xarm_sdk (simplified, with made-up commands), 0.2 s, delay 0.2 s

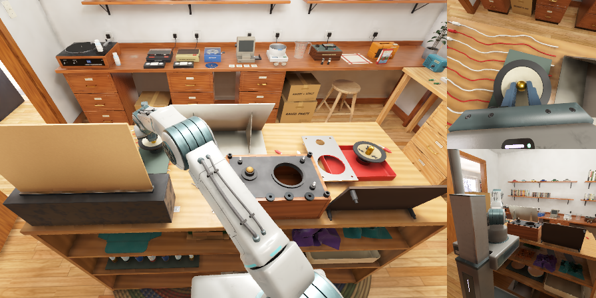R 727 429 103, 51 19 -84, 34 -94 0, 21. Base. Head -3 45. Camera -10 148 737, 71 -4 -70, -5 -100 0
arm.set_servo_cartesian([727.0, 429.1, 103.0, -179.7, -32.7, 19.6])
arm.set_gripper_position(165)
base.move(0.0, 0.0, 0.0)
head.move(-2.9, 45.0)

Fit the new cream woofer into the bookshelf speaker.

arm.set_servo_cartesian([657.8, 408.1, 184.8, -179.7, -32.7, 26.9])
arm.set_gripper_position(10)
